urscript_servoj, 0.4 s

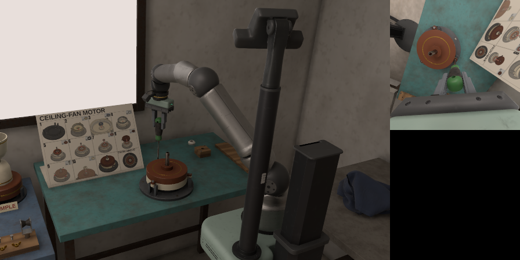R joints -42 40 -44 78 28 73 -127, 609 152 1046, 0 0 -100, 84 55 0, 32. Torso joints 519. Camera -845 797 1748, 79 -45 -41, -47 -88 6
servoj([-0.7315, 0.6969, -0.7726, 1.3672, 0.4898, 1.2710, -2.2149])
rq_move(180)
set_torso([0.519])

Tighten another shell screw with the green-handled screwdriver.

servoj([-0.6624, 0.6610, -0.6378, 1.3826, 0.3962, 1.2239, -2.7699])
rq_move(255)
